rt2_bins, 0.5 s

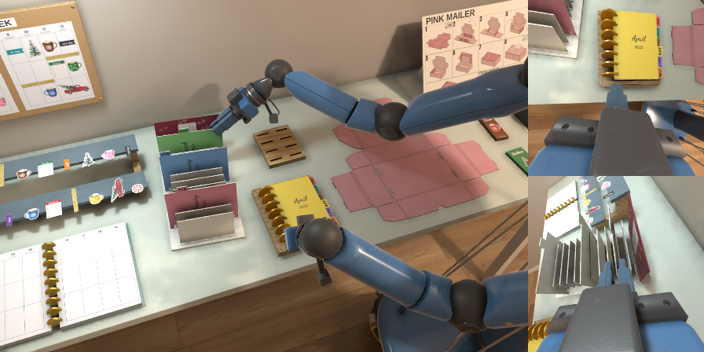R 748 -471 123, 76 22 -61, 11 -97 -21, 13. L 579 -113 110, 3 -57 -82, -100 -5 0, 0. Base. Camera 759 470 1035, -10 -64 -77, -99 12 3

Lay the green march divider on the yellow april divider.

0 129 128 128 129 130 128 255 128 128 128 128 128 128 255 128 128 128
